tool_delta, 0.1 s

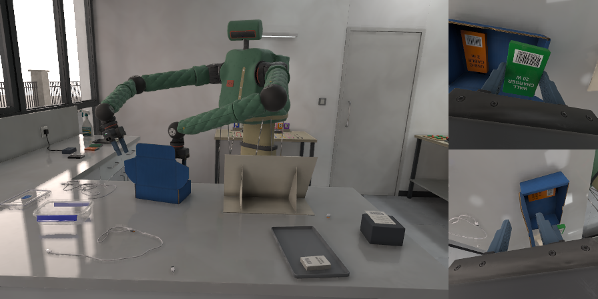R -492 353 1416, 40 91 -9, 28 -2 96, 46. L -225 454 1444, 1 100 1, 94 -1 -34, 58. Base. Camera 590, 1 23 97, 100 -2 0

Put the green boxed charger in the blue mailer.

R499501500500500500500 L486480521500499494496 B500500500
